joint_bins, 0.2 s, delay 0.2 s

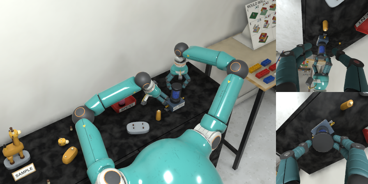R joints 23 132 7 99 -52 81 141, 458 -411 148, 0 -1 -100, 55 83 0, 55, tips 0 -36 145, 12 37 147, -12 36 147. L joints 131 21 -58 93 -95 77 118, 408 -241 190, 15 -54 -83, 96 27 0, 54, tips 0 36 146, 12 -35 147, -12 -35 147. Torso joints 327. Base. Camera -506 547 1299, 60 -44 -67, -58 -82 1

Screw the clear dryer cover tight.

153 129 122 133 131 143 134 163 128 128 128 128 126 128 128 126 128 128 128 128 128 128 128 128 109 128 128 128 128 128 128 128 128 128 128 128 128 128
